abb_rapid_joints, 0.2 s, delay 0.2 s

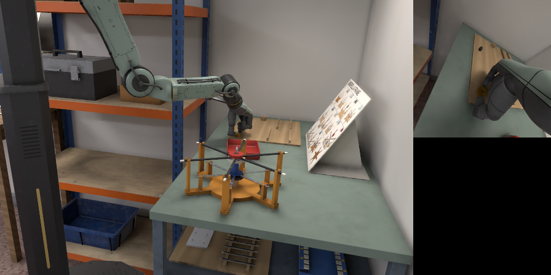R joints 6 15 76 22 -61 -38, 665 16 14, 0 0 -100, 90 44 0, 20, tips 22 29 129, 23 84 130, 8 52 89, -14 49 79. Torso joints 781. Base. Camera -128 -1138 470, 46 83 -32, 88 -48 3
MoveAbsJ [6.4,15.4,76.0,21.6,-60.7,-37.7], vmax, fine, tool0;
g_MoveTo 20.3;
Set_thumb [21.8,28.7,128.8];
Set_index [22.6,84.3,130.2];
Set_middle [8.0,51.9,89.1];
Set_ring [-13.5,48.6,79.4];
Set_torso [780.6];
Set_base [0.0,0.0,0.0];

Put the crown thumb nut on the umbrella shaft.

MoveAbsJ [6.6,15.3,75.0,21.9,-59.7,-38.4], vmax, fine, tool0;
g_MoveTo 20.4;
Set_thumb [21.7,28.5,128.9];
Set_index [22.1,84.2,130.4];
Set_middle [7.9,51.8,89.8];
Set_ring [-13.6,49.3,78.9];
